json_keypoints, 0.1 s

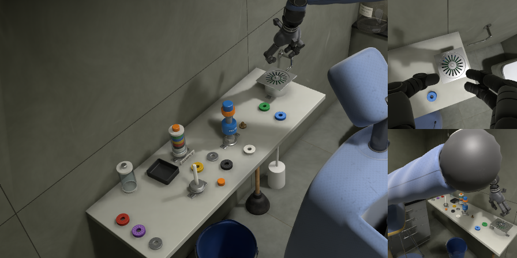R 833 -409 200, 32 -7 -94, -10 -99 4, 53, tips 0 -38 163, 15 37 164, -15 37 164. Camera -412 713 1350, 65 -35 -67, -55 -83 -10
{"arm": {"points": [794.3, -399.8, 313.3, 836.8, -372.4, 198.6, 829.6, -444.6, 201.7], "thumb": [0.0, -38.2, 162.5], "index": [15.2, 36.7, 164.0], "middle": [-15.2, 37.0, 164.2]}}

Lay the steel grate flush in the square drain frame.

{"arm": {"points": [792.0, -399.8, 319.3, 835.7, -372.0, 205.0, 828.3, -445.4, 208.1], "thumb": [0.0, -39.2, 162.5], "index": [15.2, 36.4, 163.4], "middle": [-15.2, 37.7, 164.2]}}
